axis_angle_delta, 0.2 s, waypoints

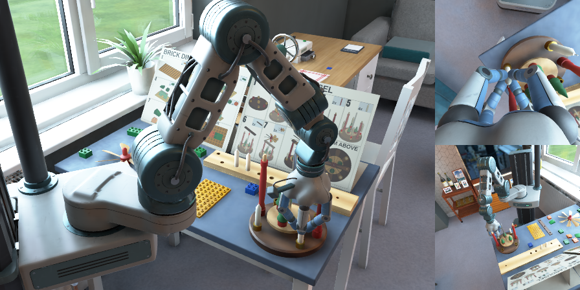R 503 -118 92, 2 3 -100, 63 78 4, 7, tips 0 -12 157, 14 0 157, 0 15 157, -13 0 156. Base. Camera 13 -764 757, 33 80 -50, 92 -38 0

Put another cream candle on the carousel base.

position: 0.0 0.0 -0.4; gripper: 0.0; thumb: 0.1 1.8 -1.1; index: -2.9 0.0 -1.9; middle: 0.2 -2.9 -1.9; ring: 2.7 0.1 -1.8
base: 0.0 0.0 0.0
